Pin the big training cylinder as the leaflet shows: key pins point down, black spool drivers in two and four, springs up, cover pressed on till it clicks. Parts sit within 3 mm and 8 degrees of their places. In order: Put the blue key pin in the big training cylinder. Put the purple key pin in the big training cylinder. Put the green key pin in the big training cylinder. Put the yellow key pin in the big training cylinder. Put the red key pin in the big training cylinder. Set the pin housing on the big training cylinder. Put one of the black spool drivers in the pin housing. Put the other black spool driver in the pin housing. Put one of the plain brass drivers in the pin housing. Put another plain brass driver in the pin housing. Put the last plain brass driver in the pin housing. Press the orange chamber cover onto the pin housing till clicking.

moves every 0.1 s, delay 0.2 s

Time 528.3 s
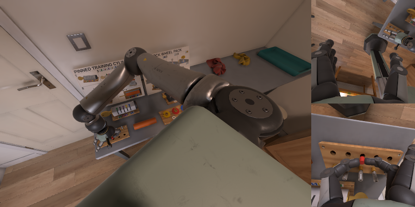C555 R431660296498600499417498444007t500484628i523597634m500509630r477597633e483555339 L373564253501600499575500566126t500576645i523426647m500426647r477426647e393487181 E459556

R504470523500491500500r500493505
R504483534500487500500i500496502m500490495r500493504
R505494542500484500500
R506499546500483500500r500494503
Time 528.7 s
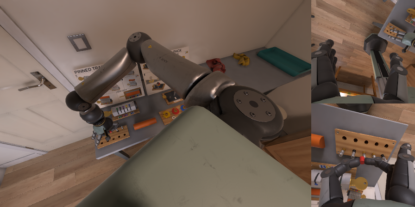C555 R432648306498600499424498435006t500485628i523587641m500509630r477589640e489546344 L373565254501600499575500566126t500576645i523426647m500426647r477426647e392487181 E459556

R506499546500483500500r500493504
R506499547500482500500
R505499546500482500500t500506497r500494503e515491508
R506499545500482500500e511491505
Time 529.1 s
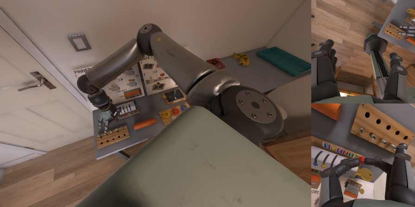C556 R434648326498600498444498417006t500485628i523584643m500509630r477582643e497543349 L373565253501600499575500566126t500576645i523426647m500426647r477426647e392487181 E459556

R506499544500483500500
R505503535500487500500
R504507522500492500500
R502505510500496500500
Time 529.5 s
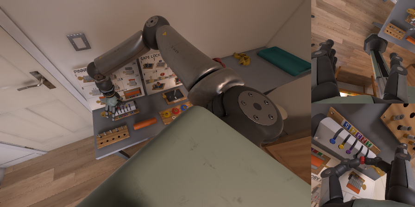C556 R436648344499600497466497406006t500485628i523584643m500509630r477578645e502539351 L373564253501600499575500566126t500576645i523426647m500426647r477426647e392487181 E459556

hold
R501499499501500501500
hold
R501499500500500500500
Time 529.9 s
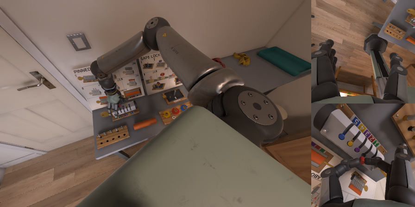C556 R436649347499600498469497405006t500485628i523584643m500509630r477578645e502540352 L373564253501600499575500566126t500576645i523426647m500426647r477426647e393487181 E459556

R501499500
hold
R501500499
R501503498
R501506497499500500500
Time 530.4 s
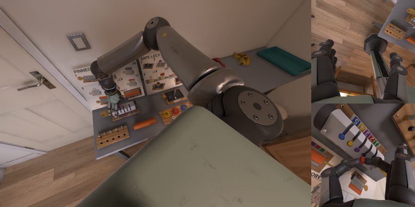C556 R436649347499600498469497405006t500485628i523584643m500509630r477578645e502540352 L373564253501600499575500566126t500576645i523426647m500426647r477426647e393487181 E459556

R501508498
R501509499
hold
hold
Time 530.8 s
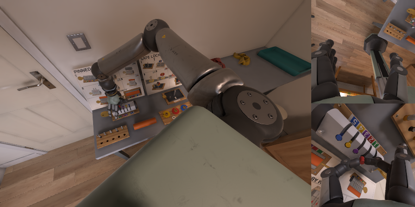C556 R436652346499600497469497405006t500485628i523584643m500509630r477578645e501543351 L373564253501600499575500566126t500576645i523426647m500426647r477426647e392487181 E459556

hold
hold
Rt500504498i500504498m500493496
Rt500502499i500501499m500497499
Rt500499500i500499500m500500501
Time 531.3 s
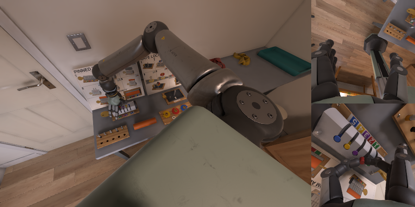C556 R436653346499600497469497405006t500485629i523584643m500509630r477578645e501543351 L373564253501600499575500566126t500576645i523426647m500426647r477426647e392487181 E459556

Rm500501500
Rt500499500i500497502
R502498499t500499500i500499501m500501499
Rt500497500i500501500m500504499r500504498
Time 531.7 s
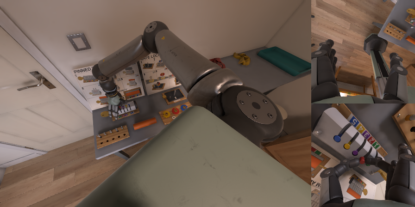C556 R436653346499600497469497405009t500483629i523583643m500511631r477578645e501543351 L373564253501600499575500566126t500576645i523426647m500426647r477426647e393487181 E459556

R501497500t500493500i500510494m500509499r500511494
R501493500t500495500i500513491m500507500r500514492
R501487500t500498500i500509494r500513492
R501482500t500501500i500511492r500513491
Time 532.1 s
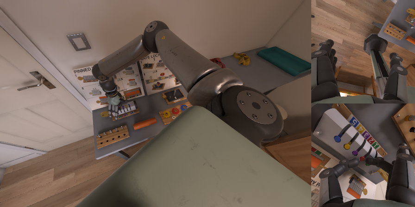C556 R436652346499600497469497405019t500479629i523588641m500516630r477585642e501542352 L373564253501600499575500566126t500576645i523426647m500426647r477426647e392487181 E459556

R502480500r500510492
R502486499i500507494
Ri500504496r500502498
R500499500i500504496
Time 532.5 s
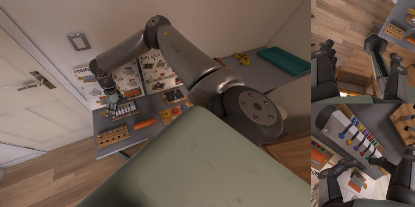C556 R436645346499600497469497405022t500479629i523598633m500519630r477600632e503538352 L373564253501600499575500566126t500576645i523426647m500426647r477426647e392487181 E459556

Ri500504496r500502498
Ri500502498r500503497
Rr500504496
Rr500504496
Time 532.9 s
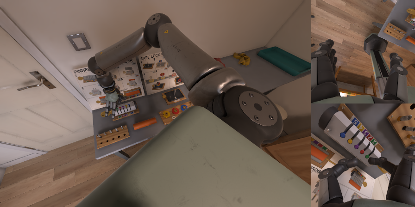C556 R436645346499600497469497405021t500479629i523599632m500519630r477598633e503538352 L373564253501600499575500566126t500576645i523426647m500426647r477426647e393487181 E459556

hold
Ri500507494r500505495
Rt500494507i500503498m500506507r500501499
Rt500479515i500492505m500523515r500493504
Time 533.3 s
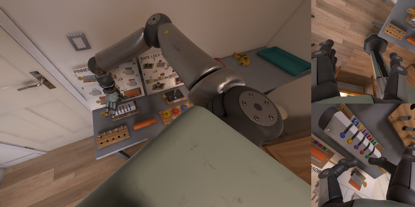C556 R436645346499600497469497405021t500479629i523598633m500519630r477597634e503538352 L373564253501600499575500566126t500576645i523426647m500426647r477426647e392487181 E459556

Rt500459517i500481512m500542516r500485509
Rt500457510i500477513m500546508r500481510
Rt500467503i500483509r500487506
Rt500479498m500515498r500494501
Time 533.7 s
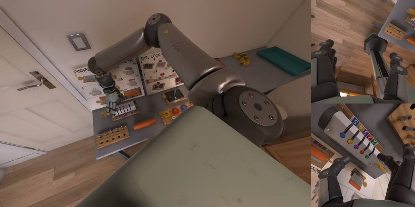C556 R436645346499600497469497405095t500446647i523584642m500559649r477580645e503538352 L373564253501600499575500566126t500576645i523426647m500426647r477426647e392487181 E459556

hold
hold
Rt500498499
B498494500
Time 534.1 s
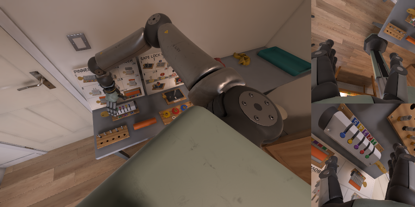C556 R436645346499600497469497405126t500425645i523574647m500573647r477573647e503538352 L373564253501600499575500566126t500576645i523426647m500426647r477426647e392487181 E459556

B495484500
B491472501
B488462501
B485454500
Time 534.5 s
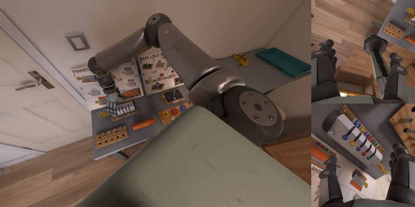C555 R437645346499600497469497405126t500425645i523574647m500574647r477574646e505538353 L374564254501600500575499566126t500576645i523426647m500426647r477426647e395487182 E459556

B483447500
B482442501
B481439502
B481439501
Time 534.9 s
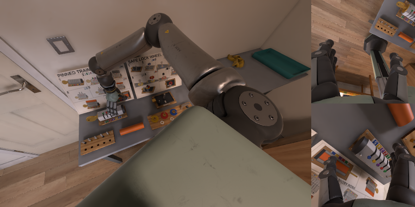C555 R436645346499600497469497405126t500424645i523574647m500574647r477574646e503538352 L374564254501600499575500566126t500576645i523426647m500426647r477426647e393487181 E459556

B481440501
B482444501
B483448501
B486456500
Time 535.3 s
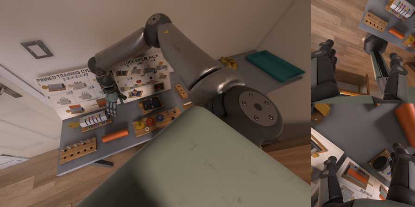C556 R436645346499600497469496405126t500424645i523574647m500574647r477574646e502538351 L373564253501600499575500566126t500576645i523426647m500426647r477426647e392487180 E459556

B489465500
B492475500
B496486501
hold
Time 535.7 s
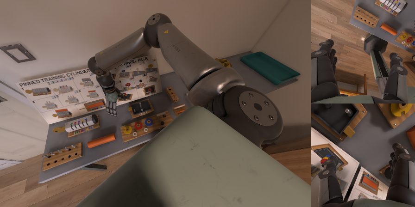C556 R435645346498600496469496405126t500424645i523574647m500574647r477574646e501538351 L373563253500600499575500566126t500576645i523426647m500426647r477426647e391487180 E459556

hold
hold
R502499499
hold
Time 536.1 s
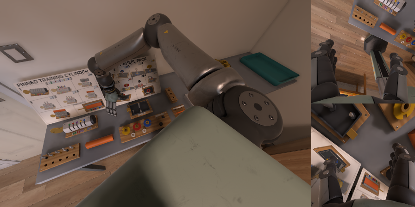C555 R436645346499600497469497405126t500424645i523574647m500574647r477574646e503538352 L373564253501600499575500566126t500576645i523426647m500426647r477426647e393487181 E459556

hold
hold
hold
hold
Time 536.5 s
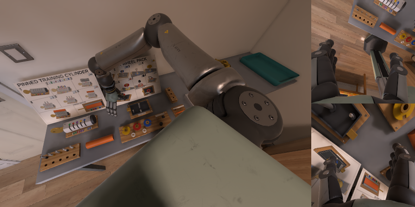C556 R436645346499600497469496405126t500424645i523574647m500574647r477574646e502538352 L373564253501600499575500566126t500576645i523426647m500426647r477426647e392487181 E459556

hold
R507499502500492500500t500503500i500497500m500497500r500496500
R515499505500485500500t500507500i500493500m500494500r500493500
R527498507500482500500t500509500i500491500m500491500r500491500
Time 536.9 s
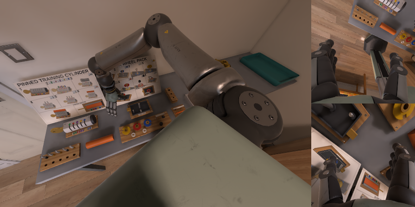C555 R437645346499600497474497404126t500425645i523573647m500573647r477573647e504538352 L373564253501600499575500566126t500576645i523426647m500426647r477426647e393487181 E459556

R539497507500482500500t500510500i500490500m500490500r500490500
R546497506500482500500t500509500i500490500m500490500r500490500
R550497505500482500500t500508500i500490500m500490500r500490500
R551497504500481500500t500506500i500490500m500490500r500489500
